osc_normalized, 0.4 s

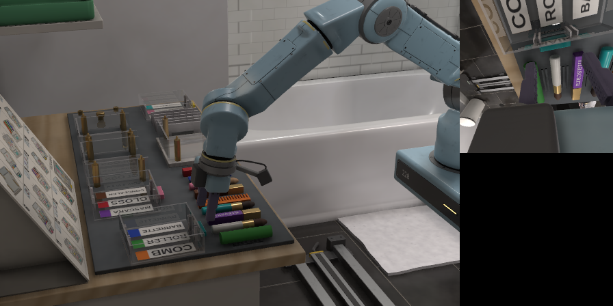R 700 117 70, 17 0 -99, 2 -100 0, 54. Base. Camera 966 1194 665, -25 -88 -39, -96 28 -1

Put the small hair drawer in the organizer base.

[0.011, 0.001, -0.022, 0.000, 0.000, 0.000, -0.50, 0.000, 0.000, 0.000]
